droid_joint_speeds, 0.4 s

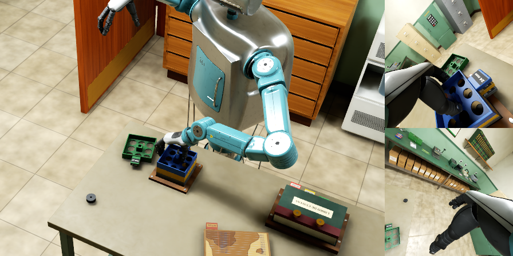R joints 122 14 -61 87 76 -115 66, 470 -51 517, 0 0 -100, 100 0 0, 96, tips 15 -12 123, 21 106 124, 4 106 125. L joints 72 67 -93 133 49 -42 24, 367 170 80, 1 -1 -100, -60 80 -1, 65, tips 15 -9 124, 21 -89 126, 4 -89 125. Torso joints 310. Base. Camera 1111 1349 1530, -41 -60 -68, -86 50 9

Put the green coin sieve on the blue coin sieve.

[0.00, 0.00, 0.00, 0.00, 0.00, 0.00, 0.00, 0.00, 0.000, 0.000, 0.000, 0.000, 0.000, 0.000, 0.000, 0.000, 0.000, 0.00, 0.00, 0.00, 0.00, 0.00, 0.00, 0.00, 0.18, 0.000, 0.026, 0.000, 0.000, -0.010, 0.000, 0.000, -0.011, 0.000, 0.000, 0.000, 0.000, 0.000]
